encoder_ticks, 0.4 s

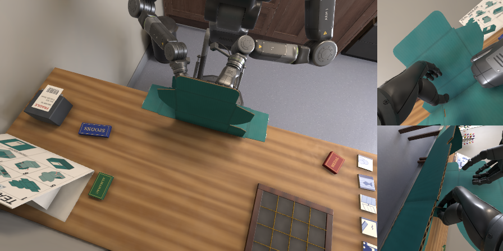R joints 16 34 -49 108 10 -39 -28, 449 -95 856, 68 -16 -71, 27 96 4, 0, tips 10 41 122, 17 52 123, 7 45 63, -10 43 56, -22 42 51. L joints 30 30 -70 118 -27 -70 73, 442 35 943, 54 -9 -83, -82 14 -55, 57, tips 15 -13 124, 21 -83 125, 4 -86 126, -12 -83 122, -27 -82 111. Torso joints 390. Base. Camera 852 40 1590, -40 -10 -91, -28 96 1
2231,2434,1490,3281,2165,1600,1733,0,10,41,122,17,52,123,7,45,63,-10,43,56,-22,42,51,2391,2386,1249,3387,1743,1250,2879,57,15,-13,124,21,-83,125,4,-86,126,-12,-83,122,-27,-82,111,390,0,0,2048

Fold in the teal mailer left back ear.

2237,2429,1478,3251,2178,1606,1727,0,19,70,107,23,24,107,7,45,63,-10,43,56,-21,41,52,2426,2366,1276,3332,1755,1291,2877,45,15,-17,124,21,-77,125,4,-77,125,-12,-78,122,-28,-79,109,389,0,0,2048
